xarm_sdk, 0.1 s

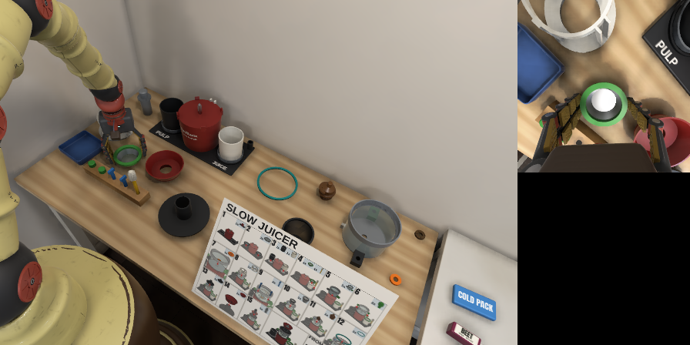R 565 253 31, -1 0 -100, 63 -78 0, 91. Base. Camera 8 -369 904, 61 17 -78, 37 -92 9
arm.set_servo_cartesian([565.5, 252.9, 30.9, -179.9, 0.5, 38.7])
arm.set_gripper_position(585)
base.move(0.0, 0.0, 0.0)

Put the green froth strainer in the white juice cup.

arm.set_servo_cartesian([565.6, 252.9, 30.8, -179.8, 0.5, 38.7])
arm.set_gripper_position(520)
base.move(0.2, 0.1, 0.0)
